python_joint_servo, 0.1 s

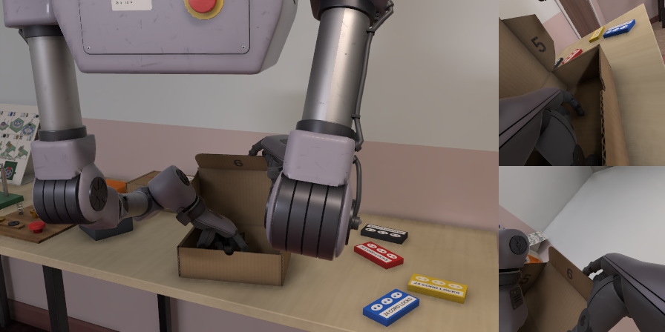R joints -32 -7 115 -108 38 94, 354 -48 230, 52 37 -77, 63 45 64, 69, tips 15 -13 123, 25 100 126, 5 44 75, -11 40 66, -27 38 60. L joints -10 -3 84 -146 60 103, 345 52 11, 0 0 -100, -47 88 0, 42, tips 15 -8 118, 24 -86 119, 5 -44 74, -11 -40 66, -27 -38 59. Torso joints 587. Base. Camera -650 -213 533, 94 19 -27, 19 -98 -1
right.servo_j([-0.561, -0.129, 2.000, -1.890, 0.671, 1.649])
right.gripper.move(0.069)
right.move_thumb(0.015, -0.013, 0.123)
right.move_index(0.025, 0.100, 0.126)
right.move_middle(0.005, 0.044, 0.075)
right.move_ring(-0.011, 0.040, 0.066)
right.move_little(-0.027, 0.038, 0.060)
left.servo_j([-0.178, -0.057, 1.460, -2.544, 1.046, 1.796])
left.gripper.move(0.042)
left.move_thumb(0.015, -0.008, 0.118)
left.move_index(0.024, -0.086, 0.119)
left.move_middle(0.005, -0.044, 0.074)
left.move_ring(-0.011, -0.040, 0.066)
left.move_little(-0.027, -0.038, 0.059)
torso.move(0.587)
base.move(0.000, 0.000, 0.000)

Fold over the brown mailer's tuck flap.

right.servo_j([-0.565, -0.091, 2.051, -2.066, 0.706, 1.840])
right.gripper.move(0.055)
right.move_index(0.025, 0.091, 0.127)
right.move_middle(0.005, 0.043, 0.075)
left.servo_j([-0.186, -0.055, 1.426, -2.525, 1.015, 1.764])
left.gripper.move(0.044)
left.move_thumb(0.015, -0.006, 0.119)
left.move_index(0.024, -0.085, 0.120)
torso.move(0.586)
